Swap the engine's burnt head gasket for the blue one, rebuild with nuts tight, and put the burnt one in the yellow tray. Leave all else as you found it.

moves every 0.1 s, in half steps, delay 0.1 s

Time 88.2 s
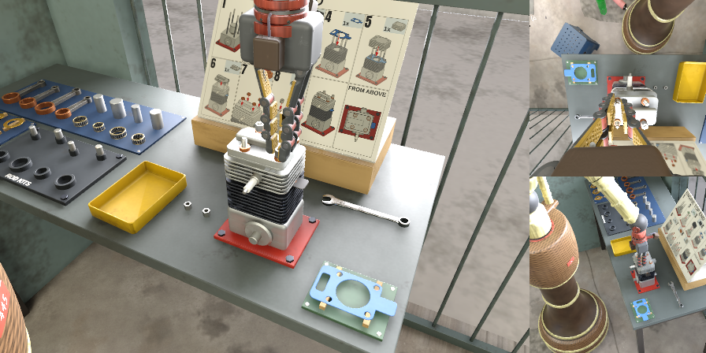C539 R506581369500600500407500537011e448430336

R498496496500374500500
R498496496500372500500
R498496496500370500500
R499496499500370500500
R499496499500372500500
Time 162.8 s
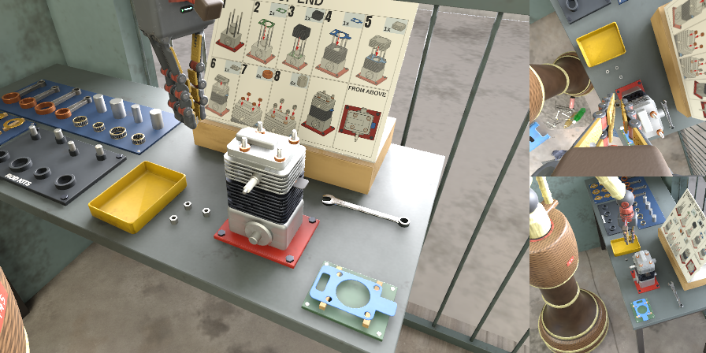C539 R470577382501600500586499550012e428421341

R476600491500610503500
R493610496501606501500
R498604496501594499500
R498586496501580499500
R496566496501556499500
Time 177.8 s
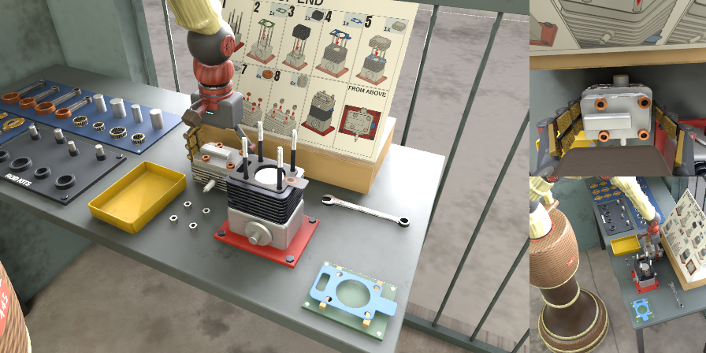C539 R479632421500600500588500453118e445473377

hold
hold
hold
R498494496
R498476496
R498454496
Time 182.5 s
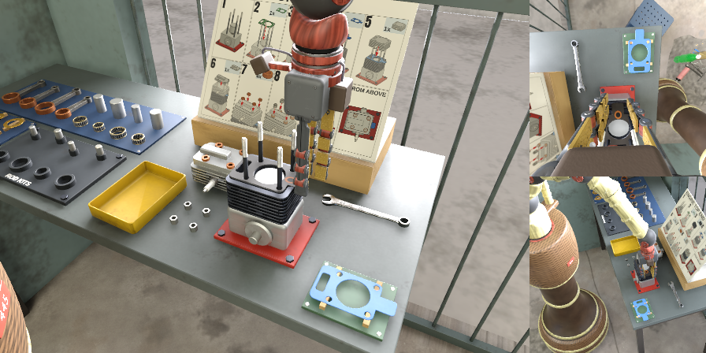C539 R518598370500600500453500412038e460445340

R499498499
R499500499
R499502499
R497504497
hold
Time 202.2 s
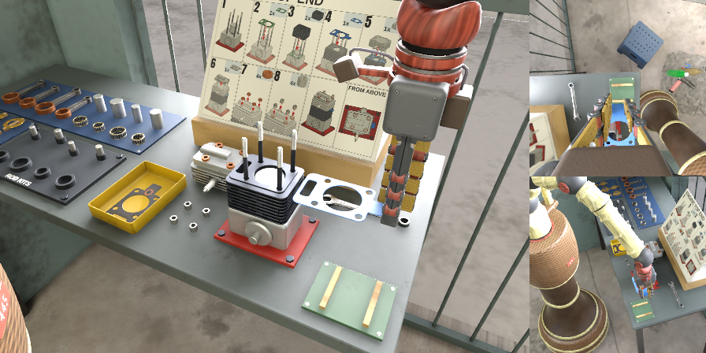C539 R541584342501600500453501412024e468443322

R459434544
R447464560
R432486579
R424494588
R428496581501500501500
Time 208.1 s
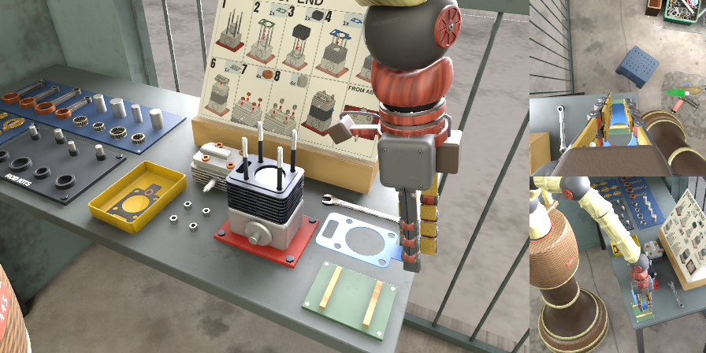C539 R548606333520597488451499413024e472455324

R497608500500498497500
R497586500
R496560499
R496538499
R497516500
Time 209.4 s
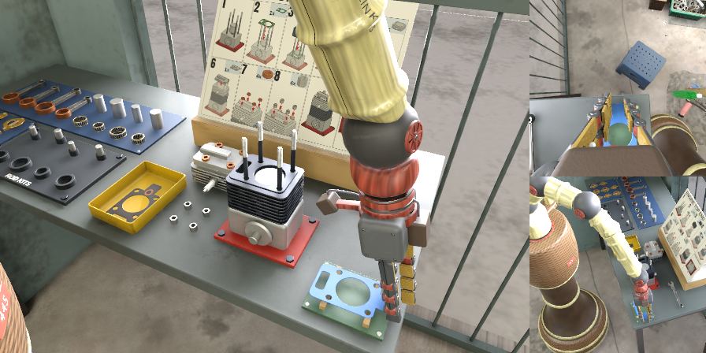C539 R547628333522597488452500412024e477472326

R499504499
hold
hold
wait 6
R499496499500500500513
hold
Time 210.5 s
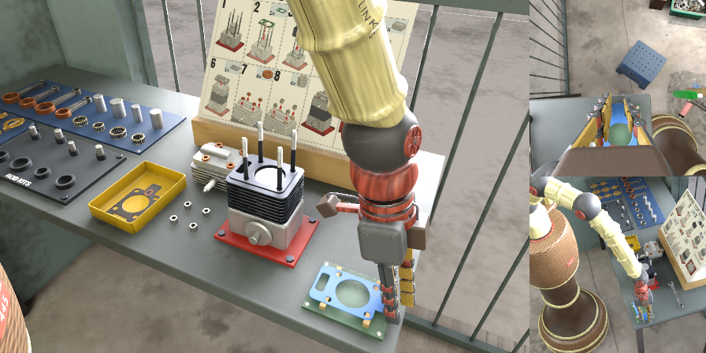C539 R548629333522597488452500412024e477473326

hold
hold
hold
hold
R498498496501500501500
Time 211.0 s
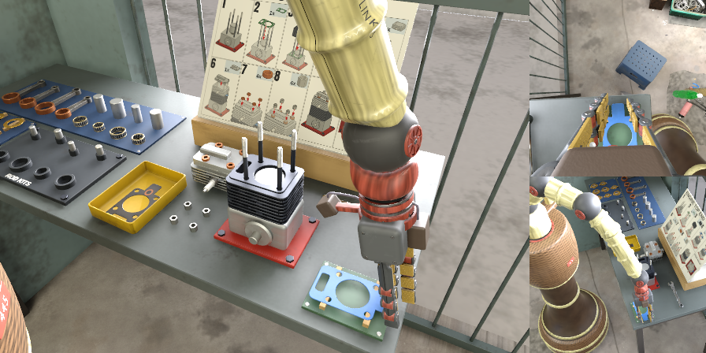C539 R548629333521597488452500412038e477473326

R500498497503500506500
R501498496506500511500
R501498496509500517500
R501498496511500518500
R501498496511500518500
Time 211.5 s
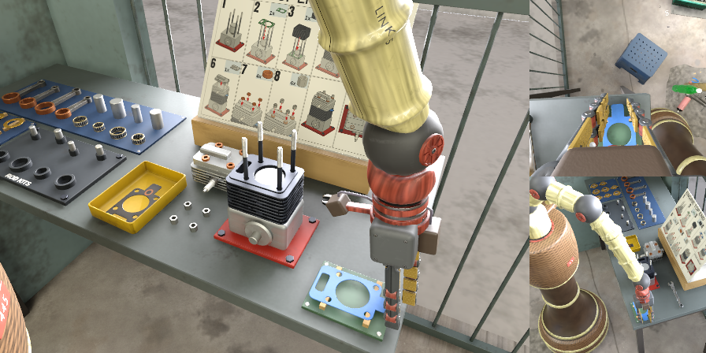C539 R548630333513599492452500412038e481473324

R500498497511500518500
R500496497509498517500
R501496499506498511500
R499498499503500506500
hold
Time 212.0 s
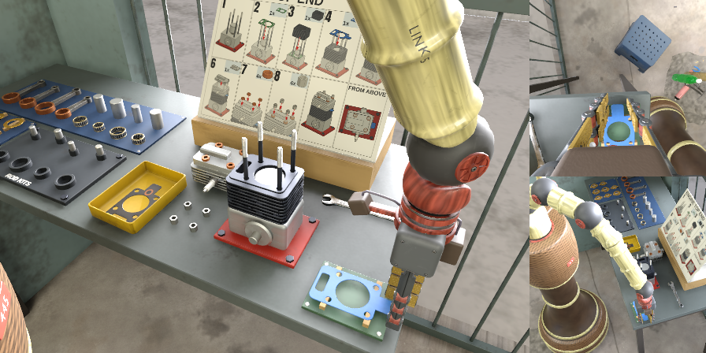C539 R549630333500600499453500412038e485476320

hold
hold
R499496499
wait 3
R499496499500500500478
hold
hold
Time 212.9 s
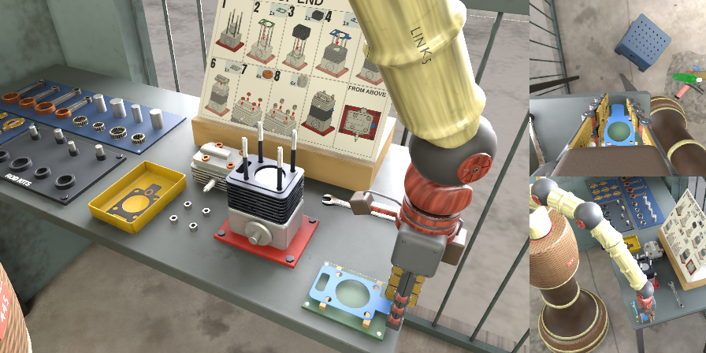C539 R549630333500600500453500412038e485476320

hold
hold
hold
hold
hold
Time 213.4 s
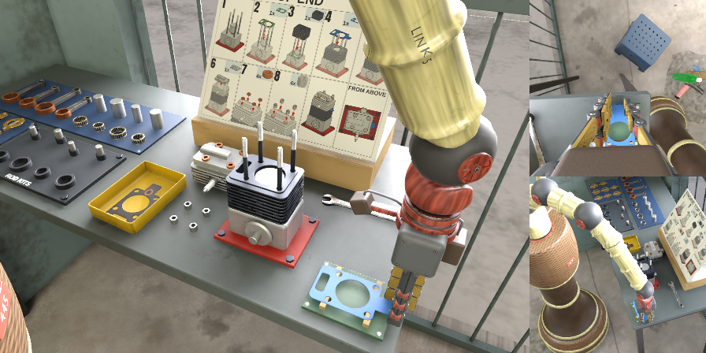C539 R549630333500600500453500412025e485476320

hold
hold
hold
hold
hold
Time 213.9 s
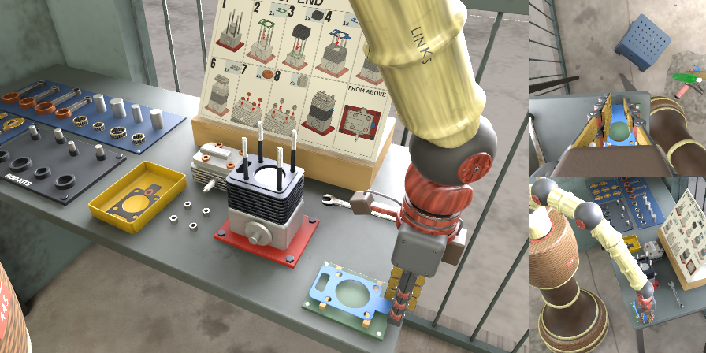C539 R549630333500600500453500412024e485476320

hold
R497482500
R497468500
R499456499
R497460497
R499474499
hold
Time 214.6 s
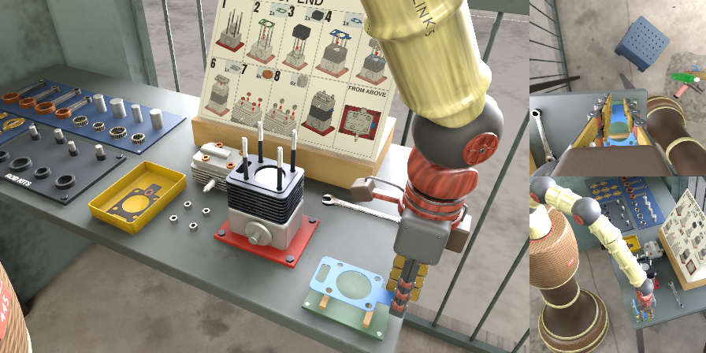C539 R548623333500600500453500412024e484471320

hold
hold
hold
hold
hold
R494480503
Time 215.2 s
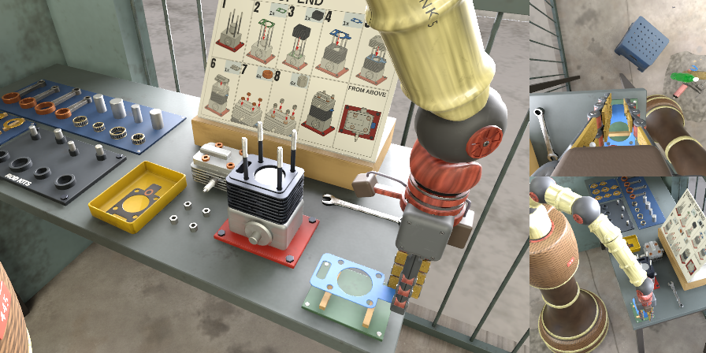C539 R548622333500600500453500412024e484470320

R490460507
R486428515
R480408519
R478386526
R476378526
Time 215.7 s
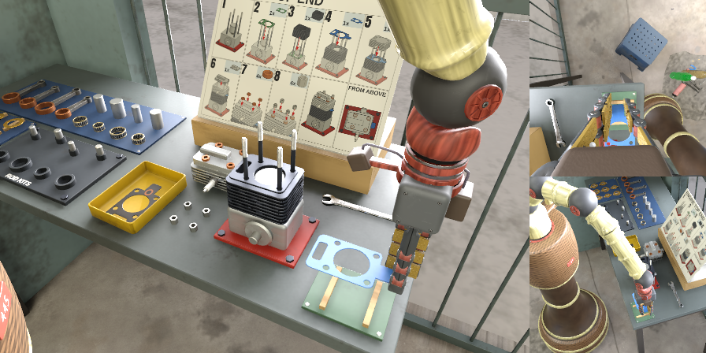C539 R546611335501600500453500412024e479460321

R476372529
R476376529
R474386531
R472404534
R459436547
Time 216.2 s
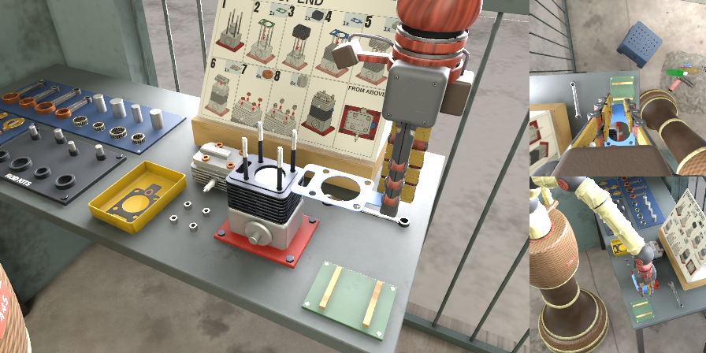C539 R540581343501600500453500412024e466439322

R447464563
R431486581
R427492591
R431498583
R443502565
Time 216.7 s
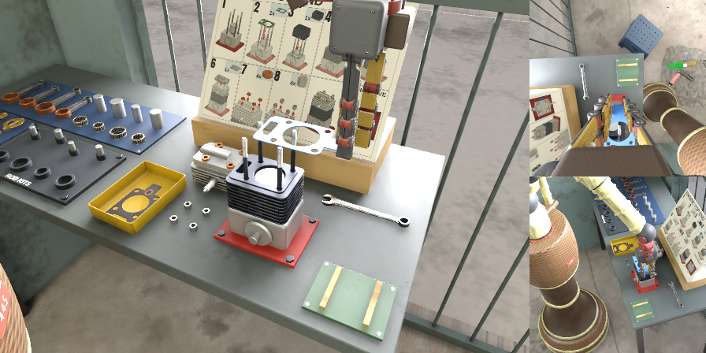C539 R527573360501600499453499412024e456430330

R463508540
R480514519
R492520506
R497520500
R499512499
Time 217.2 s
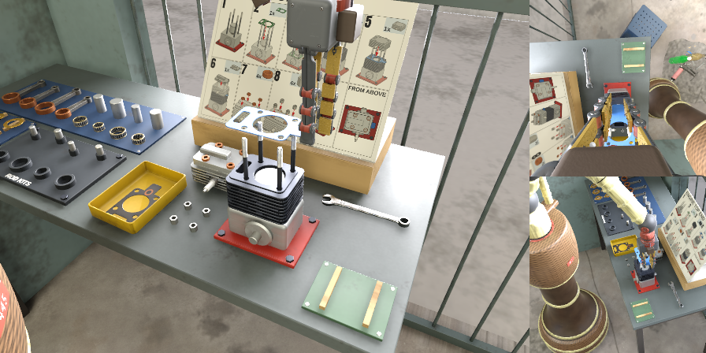C539 R518576370500600499453499412024e453431336

hold
hold
hold
hold
hold
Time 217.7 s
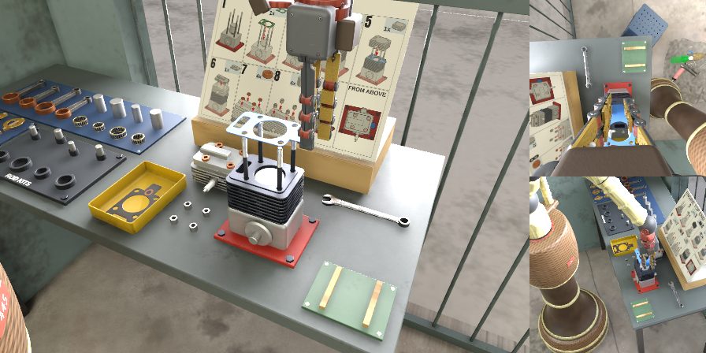C539 R518578371500600499453500412024e454432336

hold
R497498497
R497500497
R496502496
R498502496
hold
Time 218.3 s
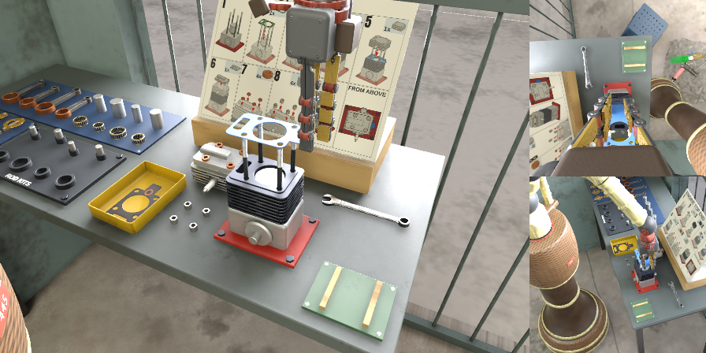C539 R518579370500600499453499412024e454432336

hold
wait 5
R497498497
R497500497
R497502497
R500502497
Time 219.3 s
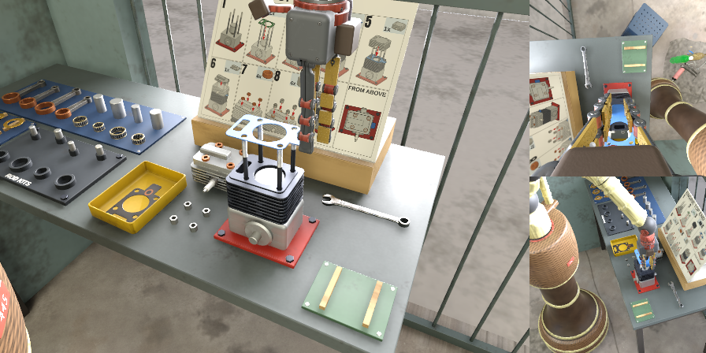C539 R518579370500600499453499412024e454433337

R500502497
R498502496
R497500497
R497498497
hold
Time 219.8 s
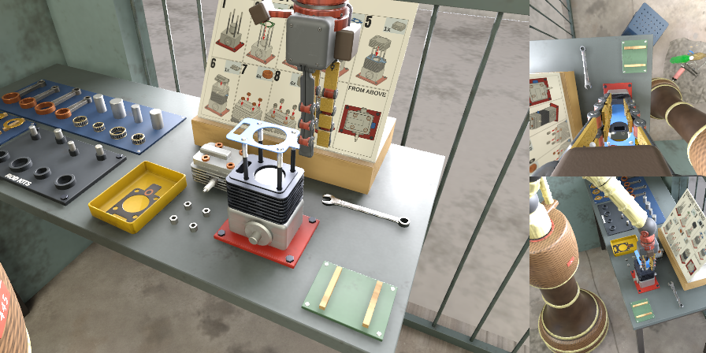C539 R518581370500600499453499412024e455434337

hold
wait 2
R500512497
R499526499
R497540497
R499542499
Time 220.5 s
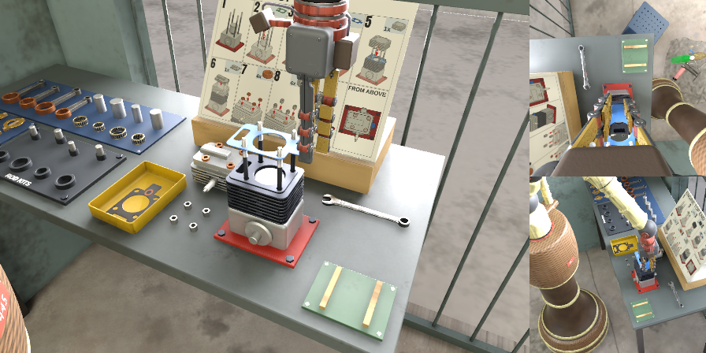C539 R518585370500600499453499412024e456436338

R498544496
R498542496
R498538496
R497532497
R497520497
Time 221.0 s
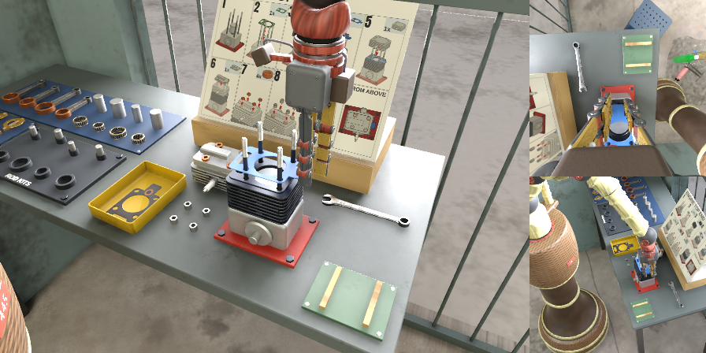C539 R518596370500600499453499412024e460443340

R497506497501500499500
hold
hold
hold
R499498499
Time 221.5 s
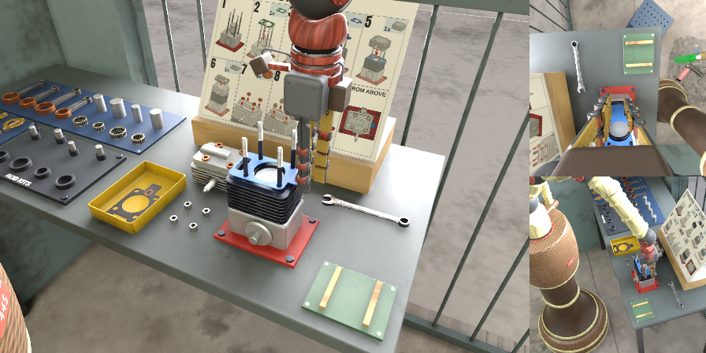C539 R518598370500600500453500412024e461444340

R499502499
R499504499
R500504497
R500502497
hold
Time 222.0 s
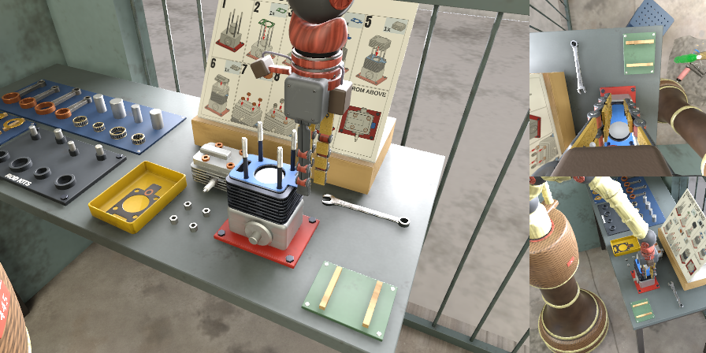C539 R518599370500600500453500412024e462445341

R497498497
hold
hold
R497498497500500500514
hold
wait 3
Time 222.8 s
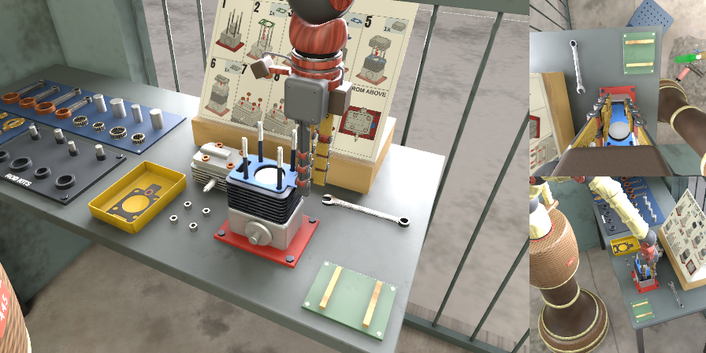C539 R518599370500600500453500412027e462446341

hold
hold
hold
hold
hold
R500480497
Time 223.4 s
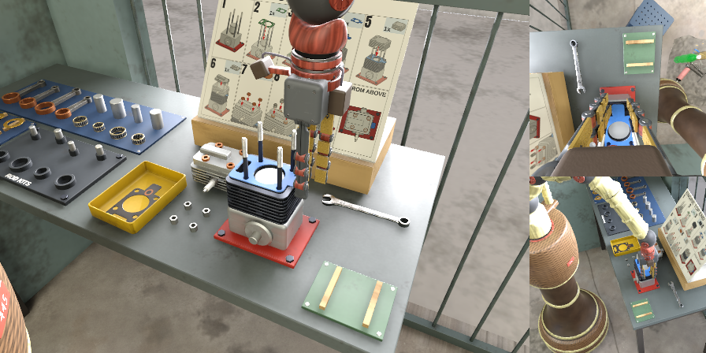C539 R518599370500600500453500412037e462446341

R500458497
R501424499
R497402497
R499390499
R494398500501496501500
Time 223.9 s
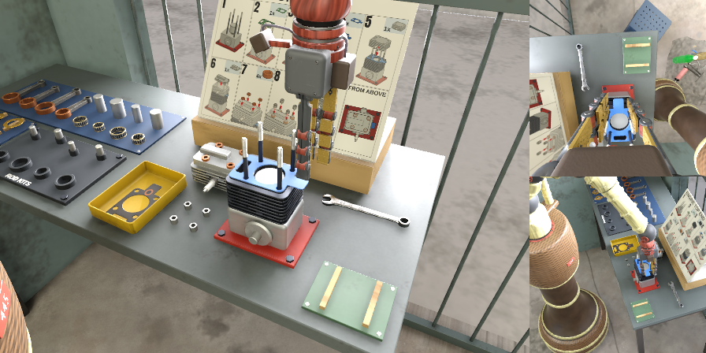C539 R518587370500600500453500412038e457437338

R485426516501484501500
R472456534499468501540
R453482560499446501540
R438490582500428500540
R423496595500414500540
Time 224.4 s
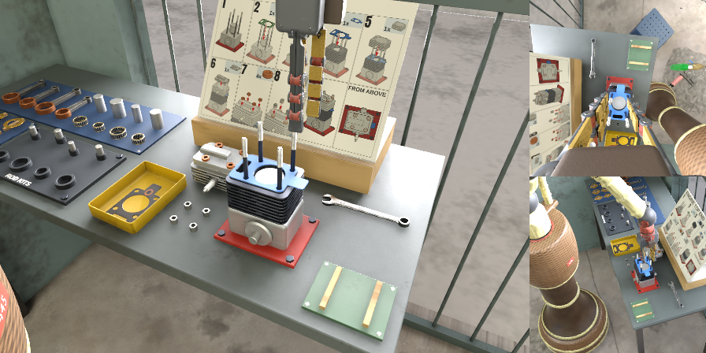C539 R513572377500600500472500404038e448428338

R419496600500408500540
R418496601500406500540
R419496602501406501540
R421498601501408501540
R425502596501412501540
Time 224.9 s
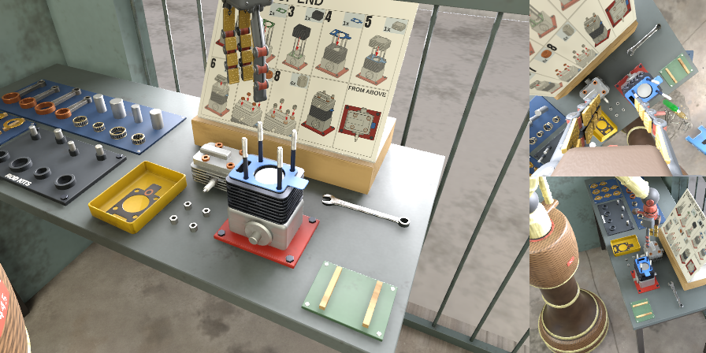C539 R493571402501600499547499412075e438428350

R435518579501428501540
R451540559501446501534
R472576531501468501500
R489604512501484501500
R499622499
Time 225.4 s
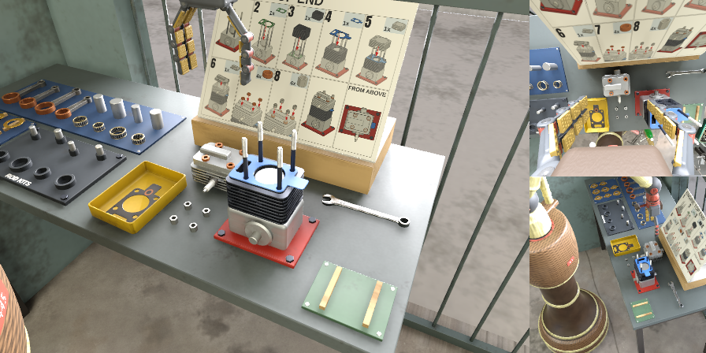C539 R479582421500600499588499452123e435438365

R500624497
R498606496
R498584496
R497556494
R498536493501502499506
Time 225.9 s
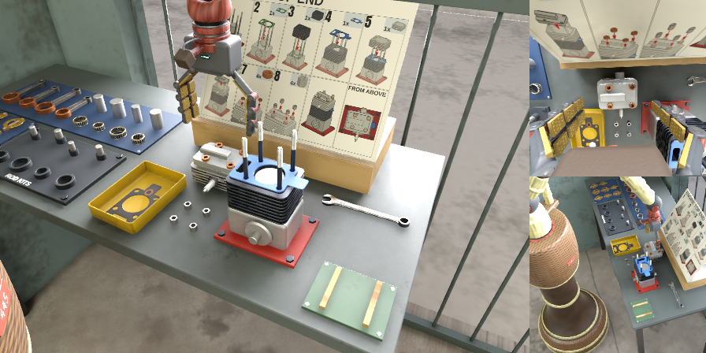C539 R479607422499600499588500453126e441453372

R500514497
hold
R500496497503500500500
hold
hold
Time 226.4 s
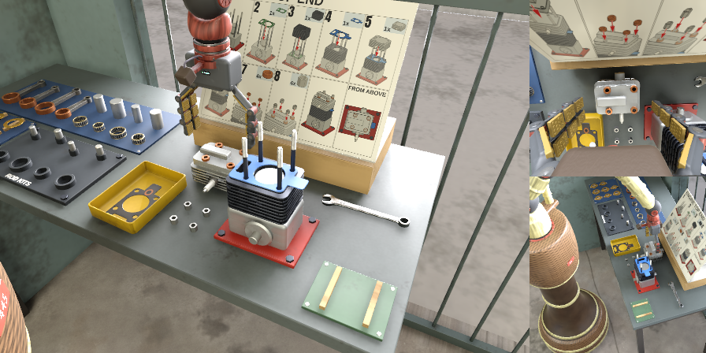C539 R479613421500600500588500453128e442457373

hold
hold
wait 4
R497510497
R496526496500498500500
R496550496
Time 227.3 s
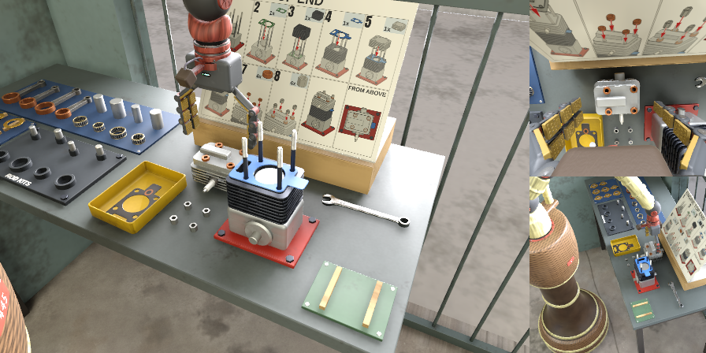C539 R479614421500600500588500453132e442457373

R499562499
R498566496
R498558496
R498542496
R497528497
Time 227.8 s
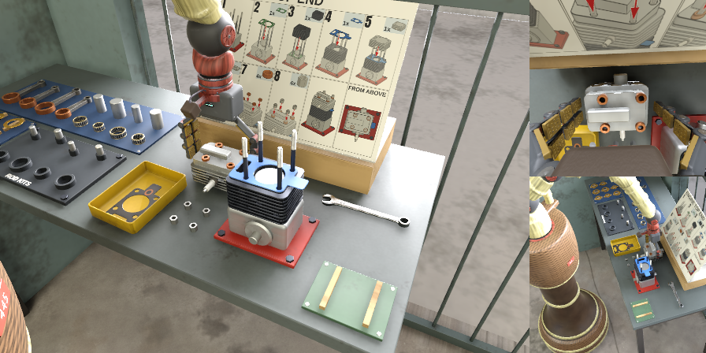C539 R479630421499600500588500453132e445469377

R497514497
hold
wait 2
R500496497500500500470
hold
hold
